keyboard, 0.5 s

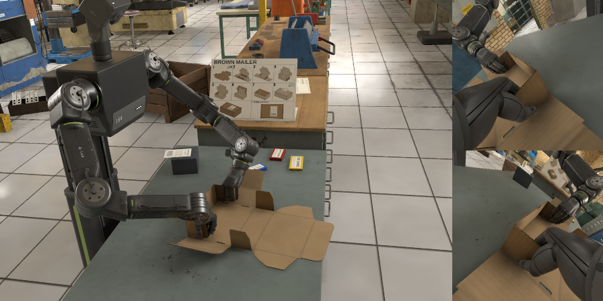R -138 875 1217, -10 99 5, 26 -2 97, 0, tips 13 31 104, 18 43 106, 4 43 105, -11 42 103, -24 40 92. L -46 874 1432, -10 99 4, 52 2 85, 0, tips 16 -35 104, 16 -46 105, 2 -43 104, -11 -40 102, -23 -42 92. Base. Camera 900, -3 43 90, 100 6 0

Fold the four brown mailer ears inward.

R> r30 l1 z21 thumb 0 -12 0 index 0 16 0 middle 0 14 0 ring 1 14 0 little 0 18 0 L> d1 r29 w1 l1 z19 thumb -2 13 0 index 1 -13 0 middle -1 -12 0 ring -1 -14 0 little 1 -14 0
